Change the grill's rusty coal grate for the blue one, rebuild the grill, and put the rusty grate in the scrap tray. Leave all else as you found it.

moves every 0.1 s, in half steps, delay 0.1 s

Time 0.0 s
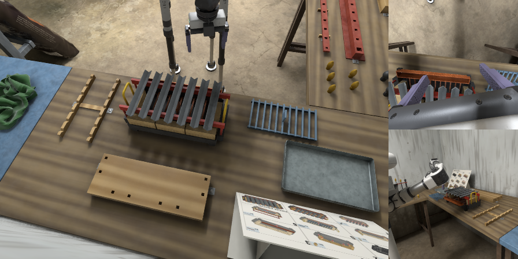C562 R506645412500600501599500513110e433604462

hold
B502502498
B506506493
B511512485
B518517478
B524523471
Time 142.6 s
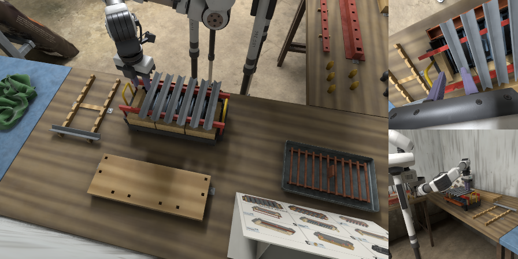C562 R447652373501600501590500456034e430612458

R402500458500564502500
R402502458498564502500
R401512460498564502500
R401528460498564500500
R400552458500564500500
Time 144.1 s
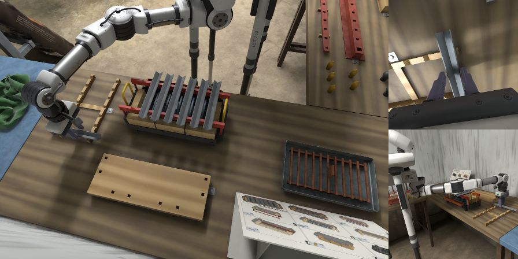C562 R387688348501600501479501402034e431629426

R500504500
hold
hold
R500500500500500500485
hold
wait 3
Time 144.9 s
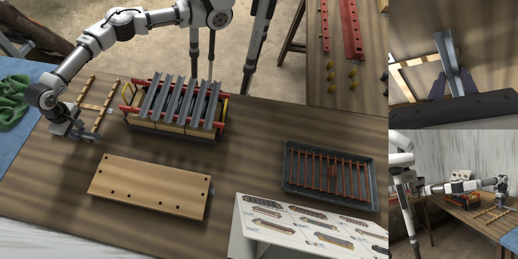C562 R387689348500600500479500402028e431630426

hold
R500494502
R500480502
R507456503500496500500
R515430505500490500500
R532414516500476500500
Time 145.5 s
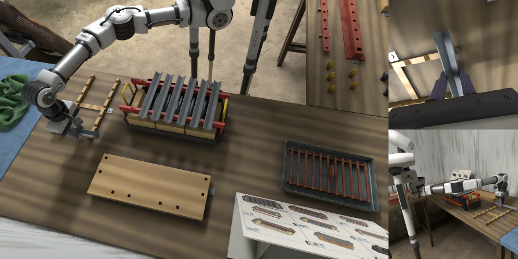C562 R388683348501600500481501402028e431625428

R552408528500460500500
R571408539500448500500
R582406545500440500500
R588416546500436500500
R591434547502434498500
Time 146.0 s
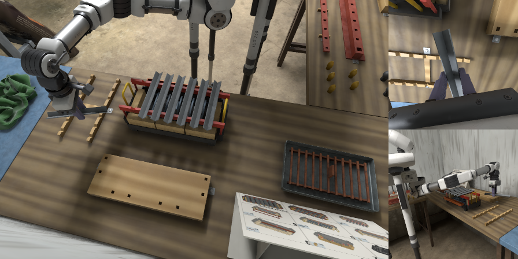C562 R404658357500600500524500403028e430612445

R591456547502434498500
R589480548500434498500
R589494548500434500500
R588500546502434500500
R588502546502434500500
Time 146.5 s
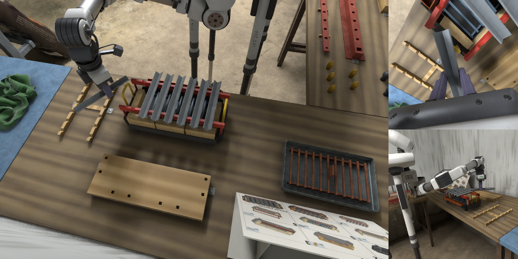C562 R428651370499600499575500434028e430611459

R586506544500436498500
R573516539500446498500
R554534528502458498500
R532544516502474498500
R513542506
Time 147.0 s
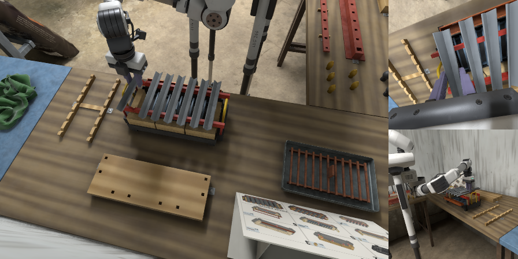C562 R446654379500600500597500474028e429616465

R504530501500498500500
R502520500
R500510500
hold
hold
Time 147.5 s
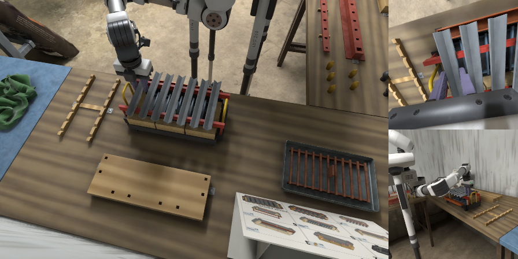C562 R448662380500600500598500478028e429620466

R500502500500500500510
R500502500500500500506
hold
hold
hold
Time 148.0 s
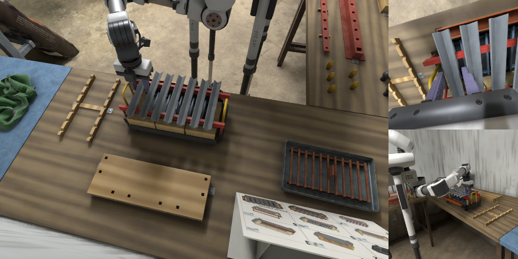C562 R448662380500600499598500479037e429620467

hold
R500498500
R500488500
R500474500
R500450500
R500430502e509460494
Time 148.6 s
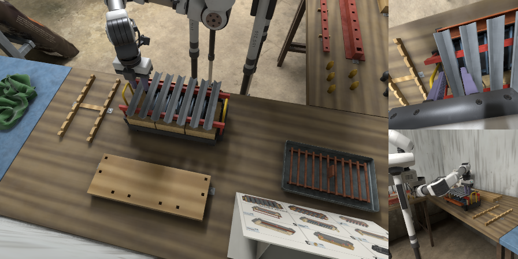C562 R448658380500600499598500479034e429617466

R502418500e511454494
R502416500500500500540e512456489
R502416502500500500540e514456489
R501422506500500500540
R504440520500500500540
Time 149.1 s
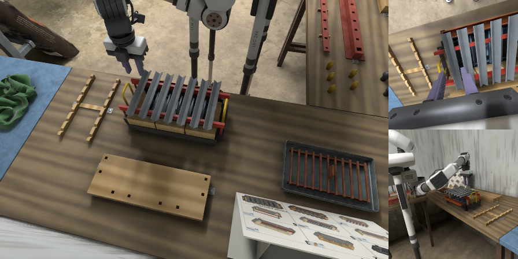C562 R448638380500600499598500478034e432608464

R506462531500500500540
R505484534500500500540
R505498527502500500537
R503504516502500500500
R501502506
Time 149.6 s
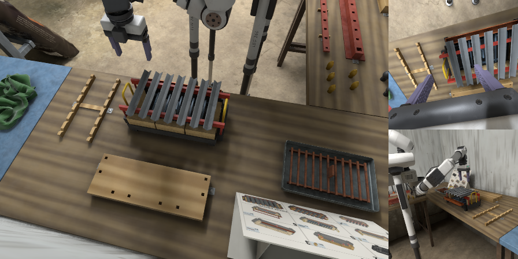C562 R449629387500600500598500479104e434605469

hold
hold
hold
hold
hold
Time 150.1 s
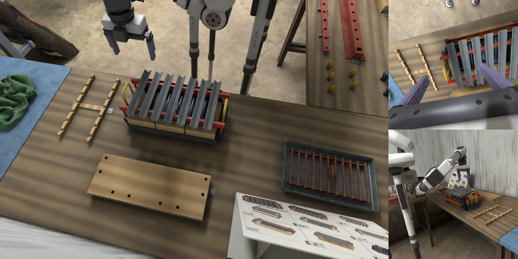C562 R449629387500600500598500479110e434605469

hold
hold
hold
hold
hold
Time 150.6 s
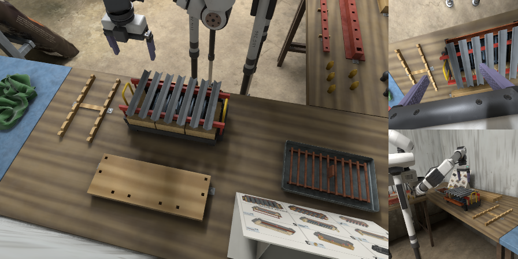C562 R449629387500600500598500479110e434605469

done
